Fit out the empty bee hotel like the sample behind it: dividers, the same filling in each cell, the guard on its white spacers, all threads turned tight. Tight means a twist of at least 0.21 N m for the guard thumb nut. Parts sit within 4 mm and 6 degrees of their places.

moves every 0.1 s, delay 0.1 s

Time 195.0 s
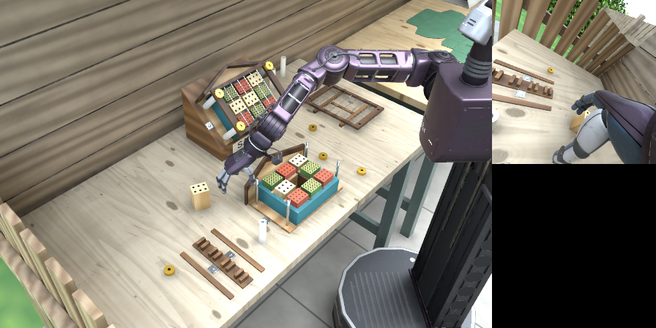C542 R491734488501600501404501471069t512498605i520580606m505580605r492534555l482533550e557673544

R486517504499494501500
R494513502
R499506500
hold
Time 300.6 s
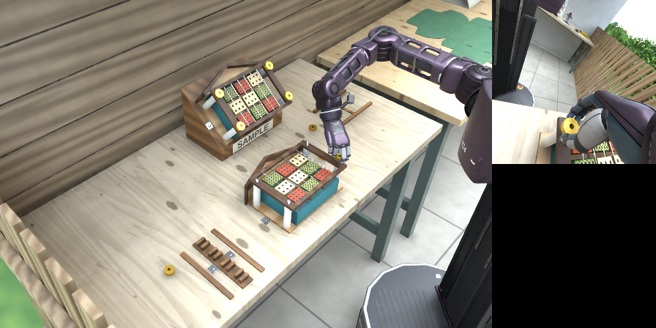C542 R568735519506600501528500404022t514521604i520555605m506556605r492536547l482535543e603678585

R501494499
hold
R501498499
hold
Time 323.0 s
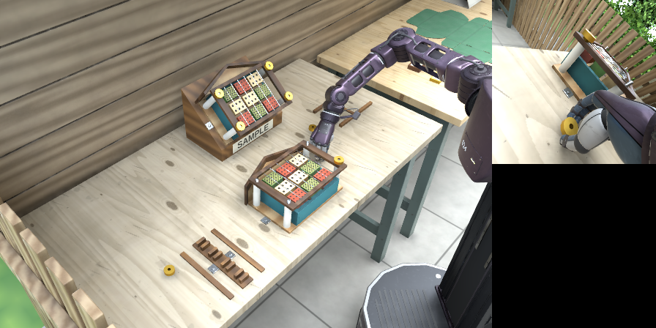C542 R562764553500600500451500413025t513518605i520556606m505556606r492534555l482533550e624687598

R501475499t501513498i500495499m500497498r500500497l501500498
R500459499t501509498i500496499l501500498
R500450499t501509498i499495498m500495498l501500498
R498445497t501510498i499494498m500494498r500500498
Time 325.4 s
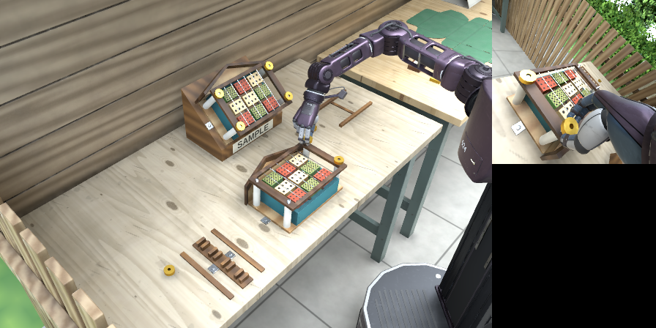C542 R546735540502600500451501413022t513520604i520555605m505556605r491535547l482535542e611677592

R501502499
R501504499
R501505499
R501503499
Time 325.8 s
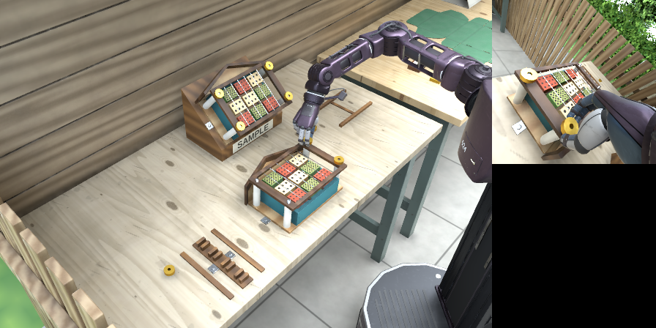C542 R546736540502600500451501413022t513520604i520555605m505556605r491535547l482535542e611678592

R501501499
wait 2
R500501489t501507499i499497500m500497499
R500501480t500501500i500499500m500499500
R499501476t500499500i500503500m500503500
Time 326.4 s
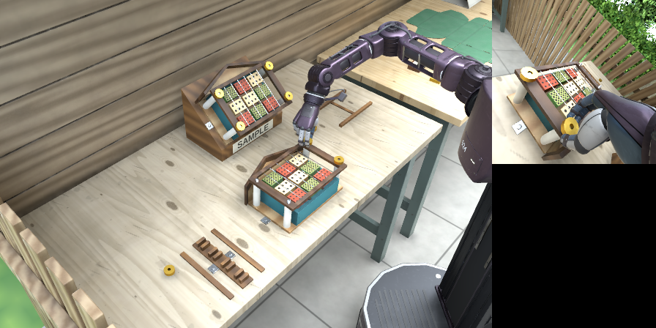C542 R546737539502600501450501413023t512519604i520554605m505554605r491535547l482535542e611678591

R498500478500499501500t501501499i501507500m500507500
R494500484t500505499i500508500m500509500r500500501l500500501
R491500489t498508499i500507500r500499503l500499503
R487500494t496509499r500499506l500498505
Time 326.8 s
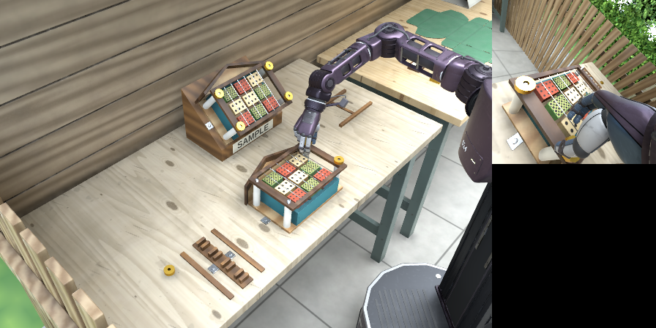C542 R546737532502600501451502413039t516508605i520559605m505560605r491535547l482535543e608678589

R486500499t494508499l500499503
R486500504
R488500509t490503500r500500503l501500501
R493501513t489498500r500500502
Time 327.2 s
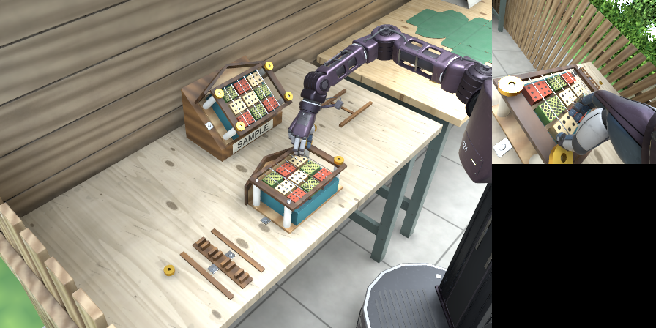C542 R542737531502600501451501413031t519520603i520563605m505563605r491534553l481534547e605678586

R499501514t490494501
R505501512500500501500t493491501r500500501l500500501
R509500508t497489501l500500501
R513500503t501490501l500500501
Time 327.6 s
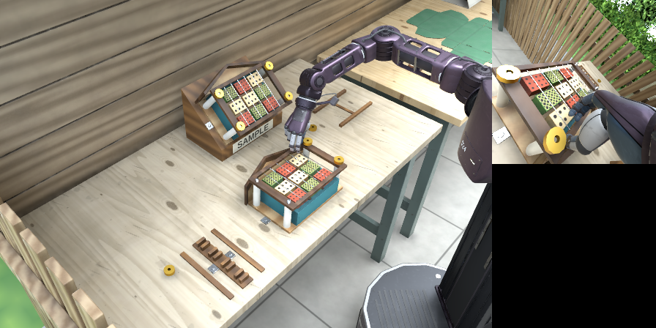C542 R540737536501600501451501413029t506521603i520563605m505563605r491534554l482533548e606679587

R514499498t503493501l500500501e508496507
R513499493t506494501l500500501e507496504
R511499489t509497501e504495502
R507499487t511501501
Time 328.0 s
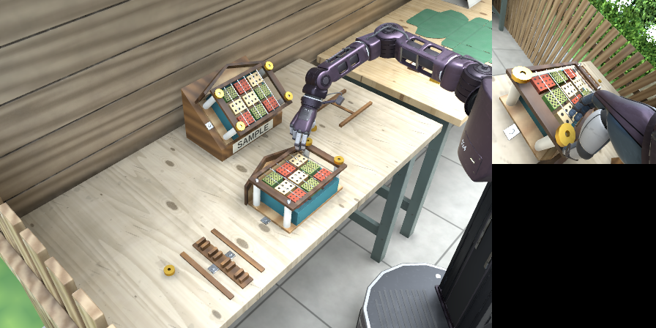C542 R544738536500600501451501413042t503509604i520563605m505563605r491534555l482533549e609678590

R503499485t512506501
R497499486t510511501
R492499488500499501500t506514500
R488499493t502515500
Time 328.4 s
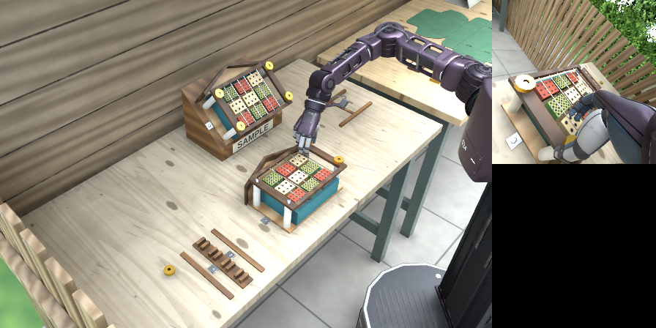C542 R546738533501600501451501413048t514503604i520563605m505563605r491534555l482533549e608678589

R486499498t498513499
R487499504t494510499
R489500509t492505499
R494501512t490500500
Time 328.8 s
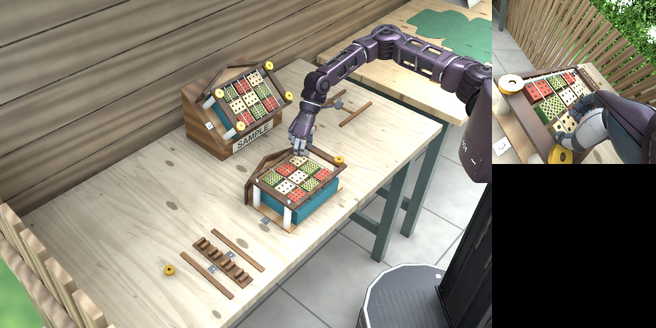C542 R542737531500600501452501413030t522520604i520563605m505563605r491534555l482533549e605678586

R499501513t491494501
R504501512500500500500t492490502
R509501510t494486502
R513501505t497483502
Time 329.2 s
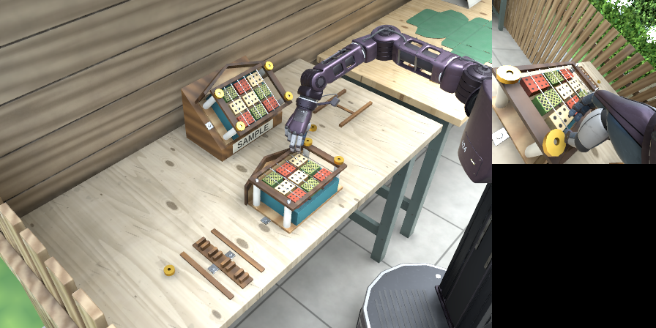C542 R540737534500600501452500413023t513528602i520563605m505563605r491534555l482533549e606679587

R515501500t502483502
R515500494t506486501
R512499490t509492501
R507499487t511498501
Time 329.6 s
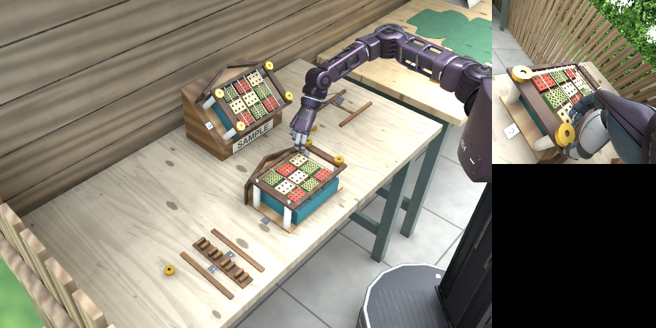C542 R544738536500600501452501413042t503509604i520563605m505563605r491534555l482533549e609679590

R502499486t511503501
R497499486t509508501
R492499488t506511500
R489499493t502514500
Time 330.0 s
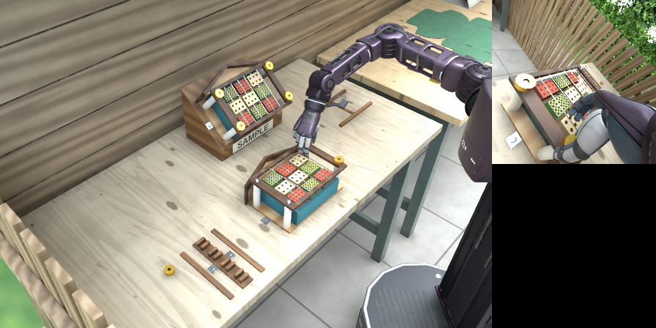C542 R546738532500600501451501413049t515501604i520563605m505563605r491534555l482533549e608679589

R487499498t499515500e492499494
R487499503t497513500e494500496
R487500508t494509500e497501498
R492501512t492503500e501502501
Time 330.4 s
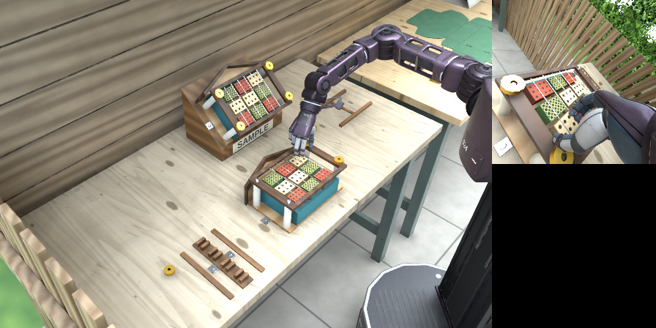C542 R542737531500600501451501413034t524517604i520563605m505563605r491534555l482533549e605678587

R497501514t490498500e504501504
R504501513t489492501
R509502510t487487502
R513502506t489482502
